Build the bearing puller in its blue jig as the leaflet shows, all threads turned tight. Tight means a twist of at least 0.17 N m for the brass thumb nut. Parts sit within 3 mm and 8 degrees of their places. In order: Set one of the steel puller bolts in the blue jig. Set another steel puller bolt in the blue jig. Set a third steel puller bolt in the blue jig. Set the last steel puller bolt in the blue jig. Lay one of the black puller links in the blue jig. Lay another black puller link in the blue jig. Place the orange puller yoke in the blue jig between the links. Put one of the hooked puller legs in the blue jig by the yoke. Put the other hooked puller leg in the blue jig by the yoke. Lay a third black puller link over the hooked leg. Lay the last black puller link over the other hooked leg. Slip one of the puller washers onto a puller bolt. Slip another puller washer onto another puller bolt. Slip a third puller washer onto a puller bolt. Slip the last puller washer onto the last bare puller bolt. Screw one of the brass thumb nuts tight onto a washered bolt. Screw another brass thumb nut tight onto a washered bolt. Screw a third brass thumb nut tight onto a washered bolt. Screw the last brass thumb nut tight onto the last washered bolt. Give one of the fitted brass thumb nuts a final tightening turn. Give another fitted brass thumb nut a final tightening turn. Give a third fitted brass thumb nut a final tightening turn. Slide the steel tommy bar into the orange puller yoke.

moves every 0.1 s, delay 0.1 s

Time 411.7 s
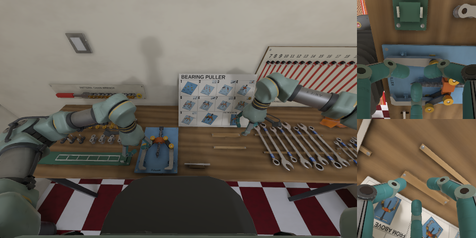C546 R583616343500600500401500488037t500474647i523513647m477513647e628552286 L457620317500600500449500586024t500521633i517490633m483490633e390574297 E500546

hold
L514500496500503500500
L529500493500507500500
L551500489500513500500
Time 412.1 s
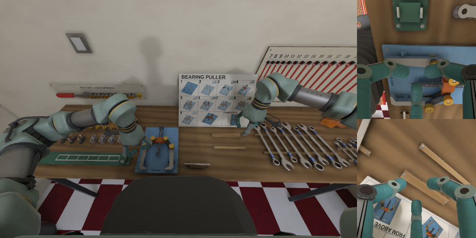C546 R583616343500600500401500488037t500474647i523513647m477513647e628552286 L457620317500600500449500586024t500521633i517490633m483490633e391574297 E500546

L568500486500517500500
L580500484500519500500e576497541
L586500482500520500500
L587500482500521500500
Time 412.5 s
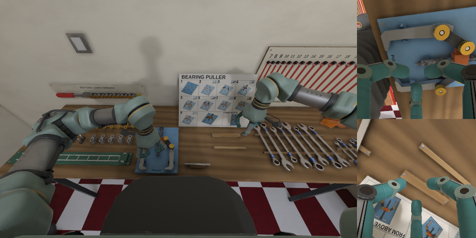C546 R583616343500600500401500488037t500474647i523513647m477513647e629552286 L476620314500600500464500593024t500521633i517490633m483490633e407575308 E500546

L587501481500521500500
L585502482500521499500
L581504482500520499500
L564512485500516499500
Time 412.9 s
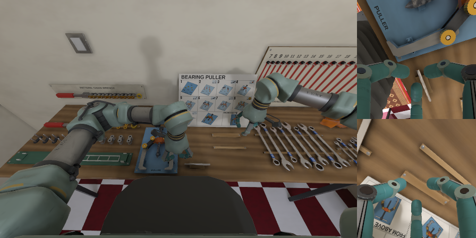C546 R583616343500600500401500488037t500474647i523513647m477513647e628552286 L503620309499600500485500599024t500521633i517490633m483490633e435573317 E500546

L544519489500511499500
L523519493500506499500
hold
hold
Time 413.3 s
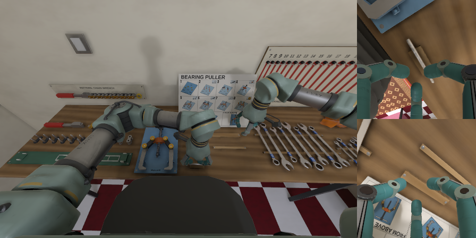C546 R582616343500600500401500488037t500474647i523513647m477513647e628552286 L520624305499600500500500600024t500521633i517490633m483490633e452574318 E500546

hold
hold
hold
hold
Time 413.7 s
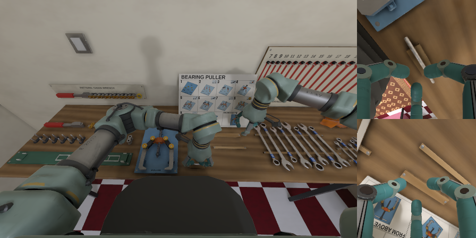C546 R583616343500600500401500488037t500474647i523513647m477513647e628552286 L521626305500600500501500600024t500521633i517490633m483490633e453575317 E500546

hold
L498500499
hold
hold
hold
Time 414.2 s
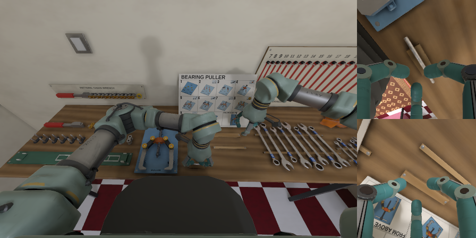C546 R583616343500600500401500488037t500474647i523513647m477513647e628552286 L520626305500600500501500600024t500521633i517490633m483490633e453575317 E500546

L499512499
L499525499e497512497
L498535499e495516496
L498536499e495519495
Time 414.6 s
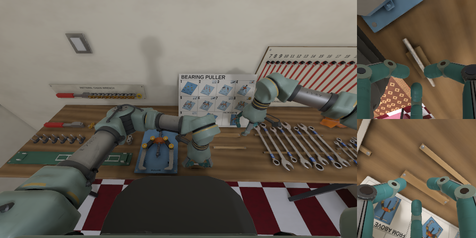C546 R583616343500600500401500488037t500474647i523513647m477513647e628552286 L520630306500600500501500600024t500521633i517490633m483490633e452577317 E500546

L498529498
L499521498
hold
hold
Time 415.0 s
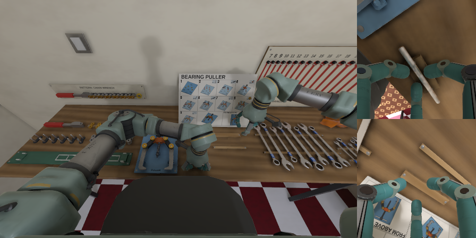C546 R583616343500600500401500488037t500474647i523513647m477513647e628552286 L520638306500600500501500600024t500521633i517490633m483490633e451581316 E500546

hold
hold
Lt500495500i496502500m504502500
Lt500494500
Li496502500m504503500
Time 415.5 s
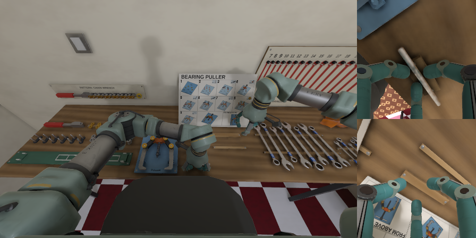C546 R583616343500600500401500488037t500474647i523513647m477513647e628552286 L520639306500600500501500600021t500518633i516491633m484491633e451582316 E500546

Lt500496500i496502500m504503500
Lt500496500i496502500m504503500
Lt500501500i496503500m505502500
Li496503500m500499500
